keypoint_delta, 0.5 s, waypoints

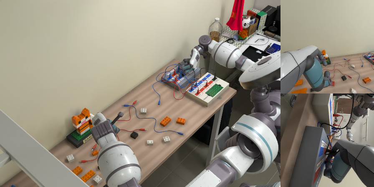R 226 1506 1839, -88 46 -7, 4 -6 -100, 0, tips 23 44 133, 27 68 137, 9 55 80. L -150 1283 1154, 39 82 43, 74 0 -67, 10, tips 24 -37 134, 26 -80 135, 8 -54 93. Camera 1560, -1 68 73, 100 1 0

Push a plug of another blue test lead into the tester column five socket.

R501500501498497506499496490t501494500i499509498m499500516 L500500499504500498497500504t500501500i500500500m500500500
